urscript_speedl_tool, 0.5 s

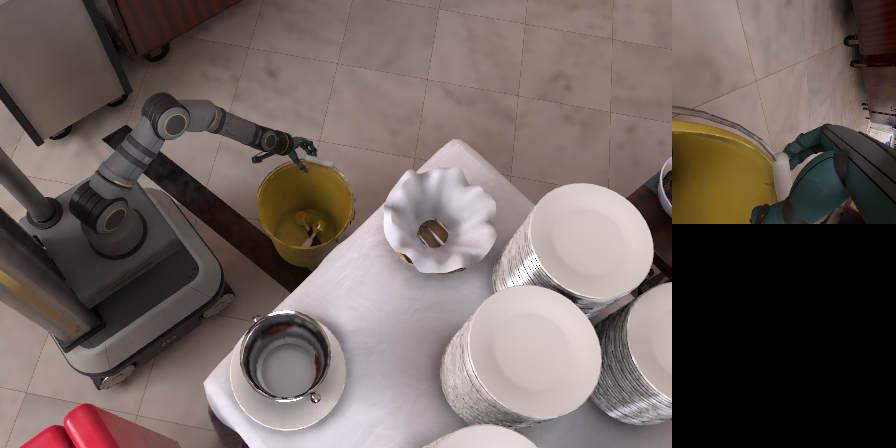R -24 1676 915, 56 73 -38, 27 28 92, 51, tips 13 7 104, 17 71 106, 4 71 105. Camera 1949, 3 92 39, 100 -3 0

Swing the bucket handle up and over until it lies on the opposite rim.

speedl(in_tool([0.019, 0.009, 0.022, 0.00, 0.00, 0.00]), a=5)
rq_move(93)
set_thumb([0.000, 0.000, 0.000])
set_index([0.000, 0.001, -0.002])
set_middle([0.000, 0.000, 0.000])
